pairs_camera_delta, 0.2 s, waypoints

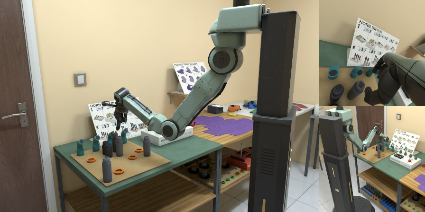R -252 129 1468, -9 96 26, -8 -27 96, 32, tips 20 20 139, 20 91 139, 8 52 88, -13 49 79. Base. Camera 584, -2 -98 -21

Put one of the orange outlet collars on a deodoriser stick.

position x=-67 y=+19 z=-70 rotation rx=+0.1 ry=+9.4 rz=+12.6 grip=+4 thumb thumb_x=+0 thumb_y=-3 thumb_z=-2 index index_x=-1 index_y=+3 index_z=+0 middle middle_x=+0 middle_y=+0 middle_z=+1 ring ring_x=+0 ring_y=-1 ring_z=+1 | base forward=+0 left=+0 turn_left=+0.0
